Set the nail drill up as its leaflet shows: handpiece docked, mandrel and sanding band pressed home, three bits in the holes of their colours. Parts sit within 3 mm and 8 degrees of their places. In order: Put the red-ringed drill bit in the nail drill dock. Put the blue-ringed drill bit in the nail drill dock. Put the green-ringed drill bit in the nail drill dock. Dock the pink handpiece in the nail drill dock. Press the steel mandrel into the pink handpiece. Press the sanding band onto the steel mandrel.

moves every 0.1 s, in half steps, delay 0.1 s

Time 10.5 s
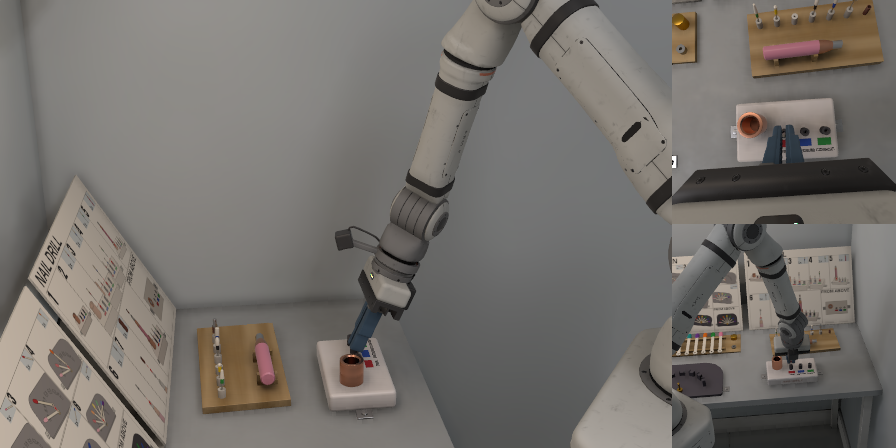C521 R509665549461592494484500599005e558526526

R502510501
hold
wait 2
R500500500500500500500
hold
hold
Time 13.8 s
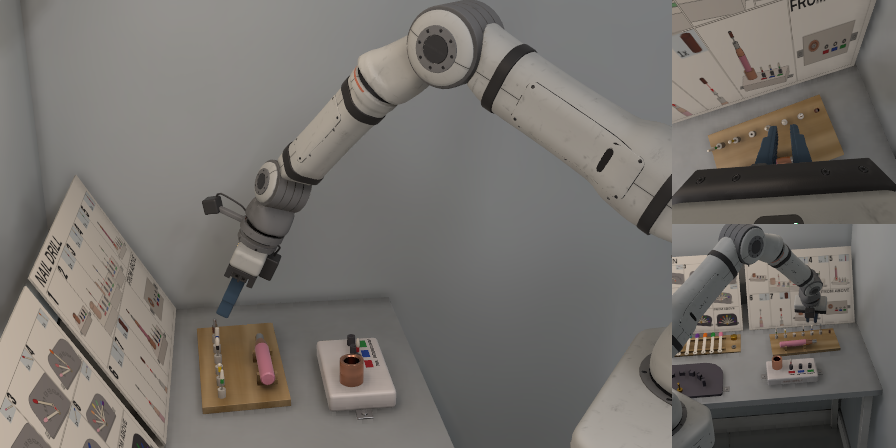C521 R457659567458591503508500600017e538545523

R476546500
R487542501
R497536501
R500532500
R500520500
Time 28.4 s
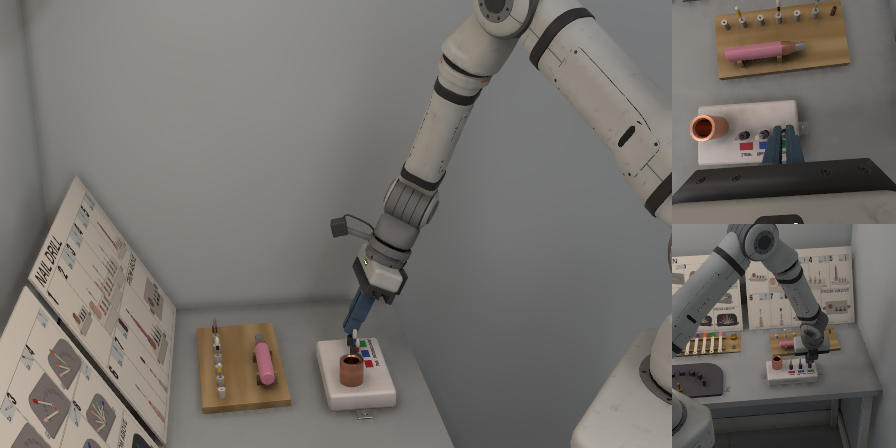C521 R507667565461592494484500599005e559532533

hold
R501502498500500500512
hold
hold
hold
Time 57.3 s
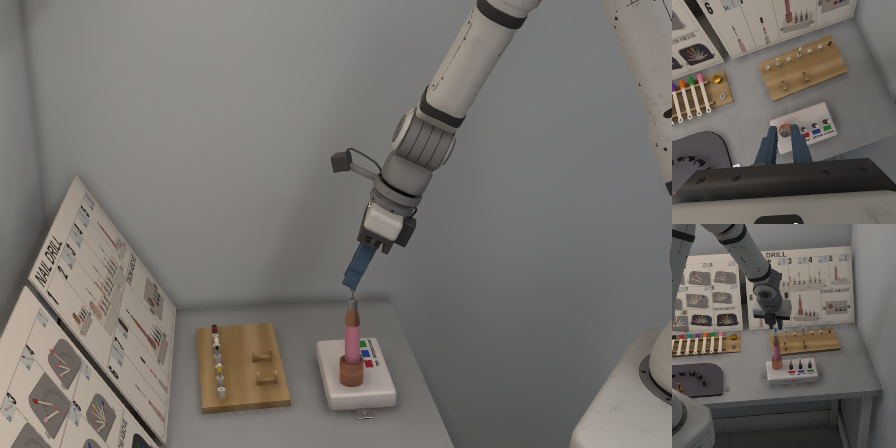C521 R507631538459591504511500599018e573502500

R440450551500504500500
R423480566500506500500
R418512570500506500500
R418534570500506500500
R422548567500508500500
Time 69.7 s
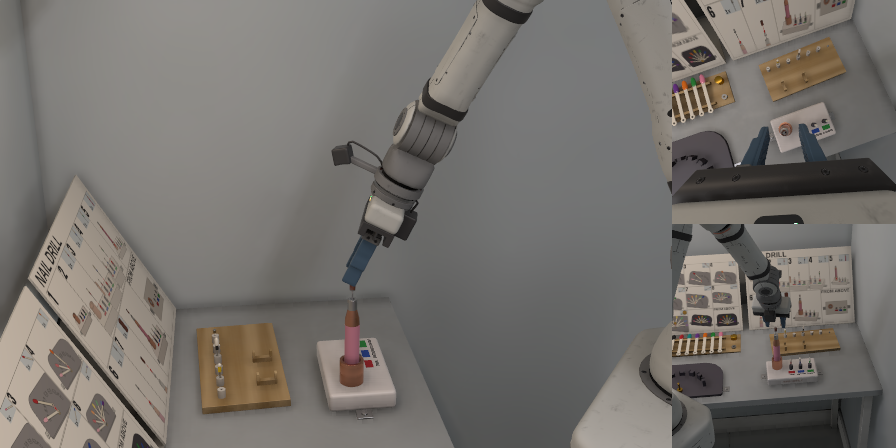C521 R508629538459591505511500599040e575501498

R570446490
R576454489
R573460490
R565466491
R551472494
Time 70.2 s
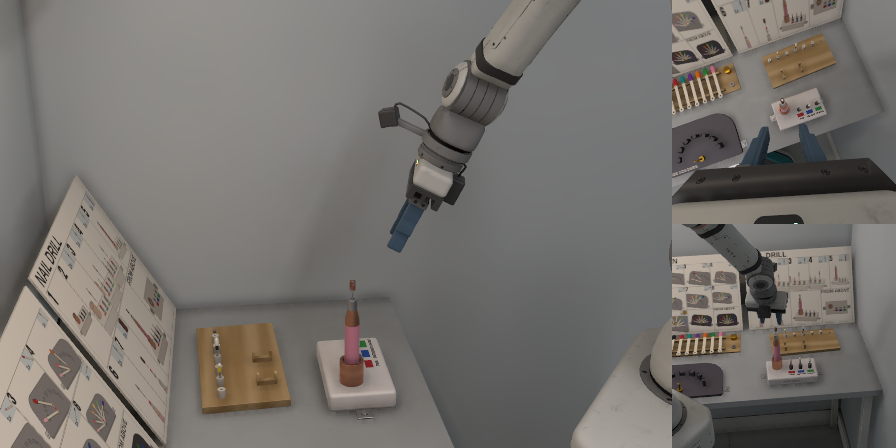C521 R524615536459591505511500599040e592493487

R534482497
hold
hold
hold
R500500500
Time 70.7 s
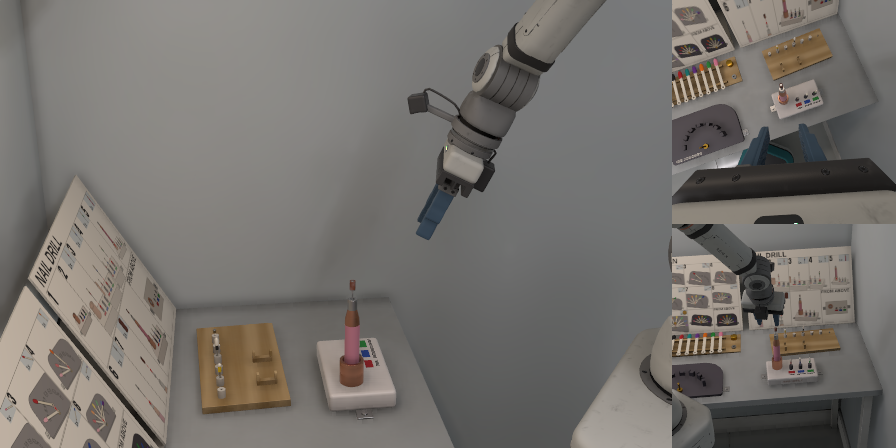C521 R532611535459591505511500599040e598492482

hold
hold
hold
hold
hold
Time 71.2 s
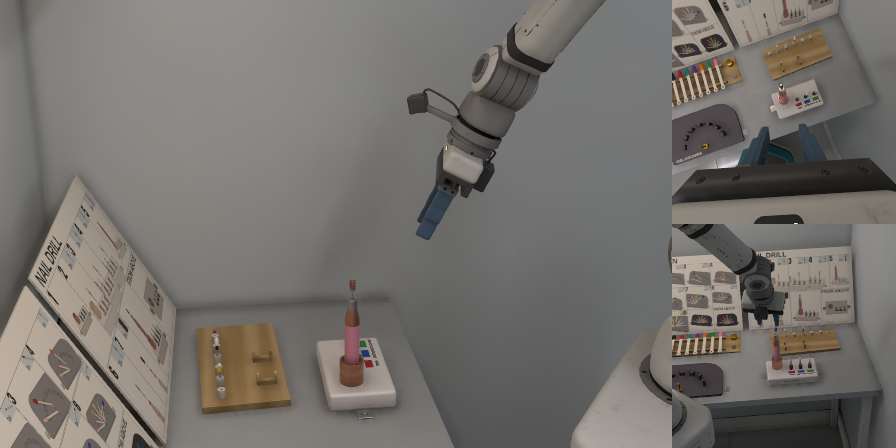C521 R532611535459591505511500599040e598492482

hold
hold
hold
hold
hold
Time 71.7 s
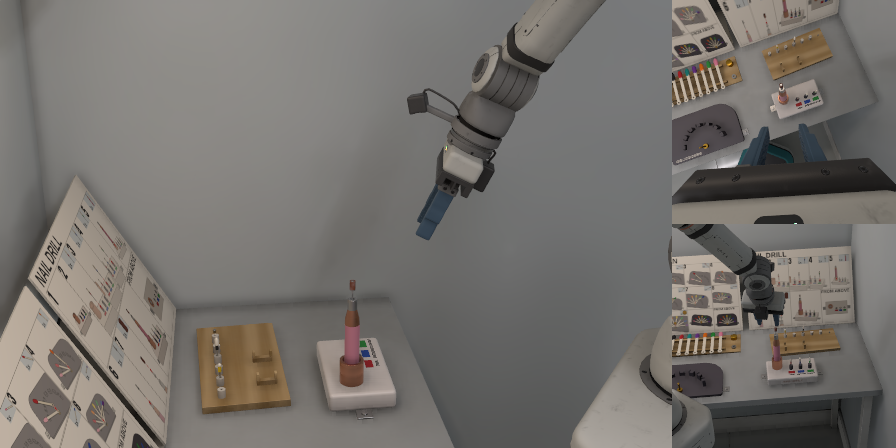C521 R532611535459591505511500599040e598492482

done
